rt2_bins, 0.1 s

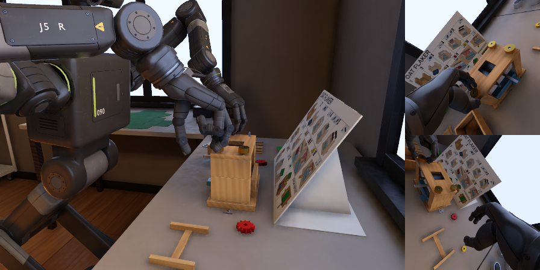R 447 -245 221, 0 0 -100, 85 53 0, 40, tips 15 19 124, 24 74 125, 6 74 125, -10 40 66, -21 39 59. L 444 84 166, -1 0 -100, -94 35 1, 28, tips 15 -25 125, 24 -69 125, 6 -68 125, -10 -40 66, -21 -39 59. Base. Camera 573 -701 377, -25 93 -28, 97 25 -2

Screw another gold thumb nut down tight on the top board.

0 128 128 128 128 128 128 150 128 128 128 128 128 128 128 128 128 128 128 128 128 128 128 128 128 128 129 129 170 179 128 128 128 128 128 128 128 128 128 128 128 128 128 128 128 128 128 128
